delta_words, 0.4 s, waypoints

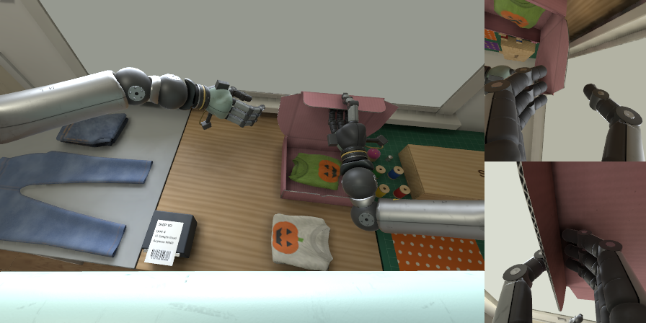R 284 431 471, 0 -19 98, 2 98 19, 7, tips 0 -18 146, 23 6 145, 0 7 145, -23 6 145. L 27 449 480, 82 47 31, -36 1 93, 50, tips 0 35 145, 23 -33 147, 0 -33 147, -23 -33 147. Base. Head 0 57. Camera 703, 0 84 54, 100 0 0

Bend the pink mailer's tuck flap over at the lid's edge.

R right 1 up 2 tipnear 1 close 7t500508497i500504501m500504501r500505501 L right 1 down 1 away 1 tipaway 0 open 1t500500500i500500500m500500500r500500500 B500500500
